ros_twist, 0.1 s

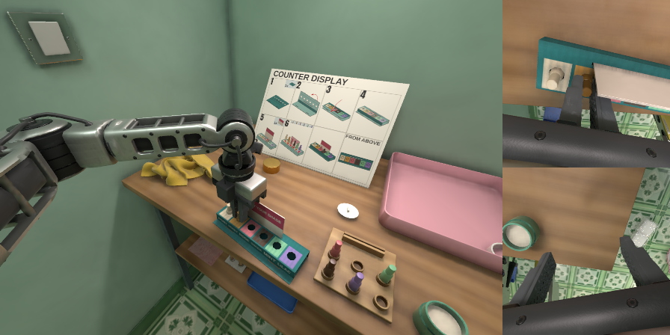R 309 -345 125, 0 1 -100, 10 -100 -1, 76. L 415 134 43, 0 0 -100, -42 -91 0, 10. Base. Camera 124 24 400, 78 22 -59, 27 -96 0

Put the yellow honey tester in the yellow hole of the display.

right_twist: {linear: {x: 0.000, y: 0.000, z: 0.000}, angular: {x: 0.00, y: 0.00, z: 0.00}}
right_gripper: {position: 0.076}
left_twist: {linear: {x: 0.000, y: 0.000, z: 0.000}, angular: {x: 0.00, y: 0.00, z: 0.00}}
left_gripper: {position: 0.020}
cmd_vel: {linear: {x: 0.000, y: 0.000}, angular: {z: 0.00}}
